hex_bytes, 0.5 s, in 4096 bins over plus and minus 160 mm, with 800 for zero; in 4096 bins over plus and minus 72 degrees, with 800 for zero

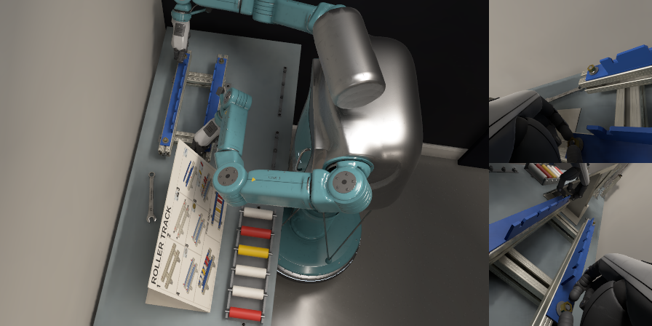R -148 1500 1095, 0 100 0, -22 0 -98, 8, tips 17 30 107, 18 63 108, 6 43 74. L -59 1503 746, 0 100 0, 80 0 60, 2, tips 17 -35 106, 18 -60 108, 6 -44 74. Base. Camera 2365, 4 91 42, 100 -4 0

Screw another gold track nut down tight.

8037FD81780080280FE9A8008008008008008008008008008257E18027FE802D43FFF81775779A8258A87938028067C0800800800
